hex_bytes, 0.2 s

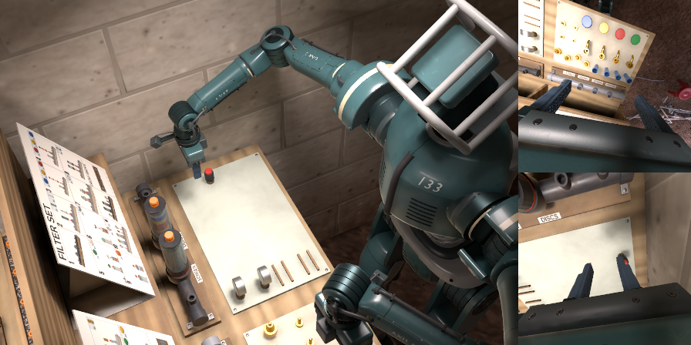R -252 1392 1137, 0 100 0, -42 0 91, 42. L 90 1117 491, 0 100 0, 48 0 -88, 110. Base. Camera 1530, -4 78 62, 100 5 0

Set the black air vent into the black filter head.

6B791393C7FE8038A79F5800800800800800800000800800800
